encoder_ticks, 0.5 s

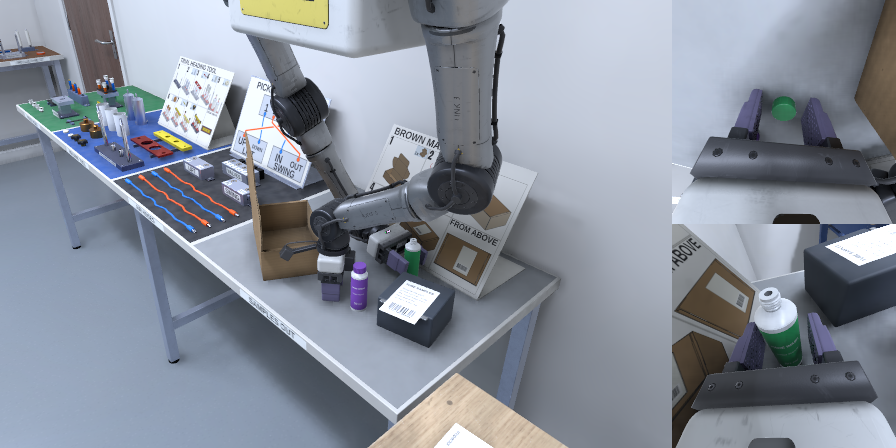R joints -26 5 -79 26 -6 61 157, -233 19 49, 2 98 -18, 100 -2 0, 54. L joints -24 1 -67 69 -26 -62 30, -60 -60 14, 1 0 -100, -75 -66 -1, 50. Torso joints 676. Base. Camera 530 619 688, -58 -65 -49, -75 66 0
1756,2103,1144,2340,1979,2737,3837,54,1771,2055,1281,2838,1753,1348,2387,50,676,0,0,2048

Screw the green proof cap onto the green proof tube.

1756,2103,1144,2340,1979,2737,3837,43,1771,2055,1281,2838,1753,1348,2386,38,676,0,0,2048
